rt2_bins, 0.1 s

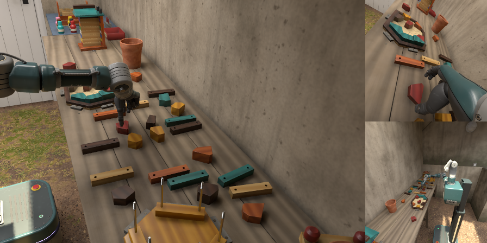R 488 -421 62, 0 0 -100, 50 87 0, 78, tips 15 0 124, 24 93 125, 7 93 126, -10 40 66, -21 39 60. Base. Camera 204 -1328 625, 43 73 -52, 88 -48 5

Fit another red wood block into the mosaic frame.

0 128 128 123 128 128 128 77 128 128 128 128 128 128 128 128 128 128 128 128 128 128 128 128 128 128
